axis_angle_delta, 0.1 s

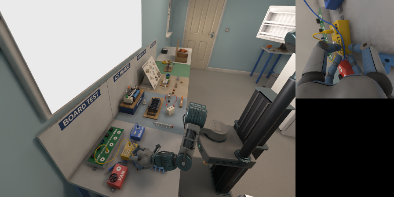R 604 240 43, 75 -34 -57, -8 81 -58, 35, tips 0 -27 158, 27 0 157, 0 27 158, -26 0 157. Base. Camera 482 713 824, 8 -82 -57, -99 -11 2

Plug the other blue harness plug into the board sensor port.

position: 0.0 0.0 0.0; gripper: 3.2; thumb: 0.0 0.3 0.0; index: -0.3 0.0 0.0; middle: 0.0 -0.3 0.0; ring: 0.3 0.0 0.0
base: 0.0 0.0 0.0
